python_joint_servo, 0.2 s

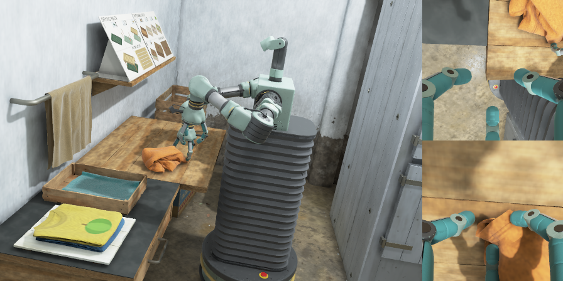R joints 76 -7 -90 86 -139 110 173, 404 143 828, 0 0 -100, 43 90 0, 50, tips 0 -33 146, 28 16 146, -28 16 146. L joints 120 88 -99 118 -113 119 -63, 345 424 1029, 10 -20 -97, 55 -80 22, 59, tips 0 38 146, 32 -19 147, -32 -19 147. Torso joints 329. Base. Camera 106 1920 1593, 9 -93 -35, -98 -14 11
right.servo_j([1.334, -0.131, -1.570, 1.502, -2.434, 1.928, 3.017])
right.gripper.move(0.050)
right.move_thumb(0.000, -0.033, 0.146)
right.move_index(0.028, 0.016, 0.146)
right.move_middle(-0.028, 0.016, 0.146)
left.servo_j([2.092, 1.542, -1.722, 2.062, -1.969, 2.085, -1.107])
left.gripper.move(0.059)
left.move_thumb(0.000, 0.038, 0.146)
left.move_index(0.032, -0.019, 0.147)
left.move_middle(-0.032, -0.019, 0.147)
torso.move(0.329)
base.move(0.000, 0.000, 0.000)

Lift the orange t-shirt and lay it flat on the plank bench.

right.servo_j([1.314, -0.133, -1.581, 1.486, -2.446, 1.909, 3.016])
right.move_index(0.029, 0.017, 0.146)
right.move_middle(-0.029, 0.016, 0.146)
left.move_middle(-0.033, -0.019, 0.147)
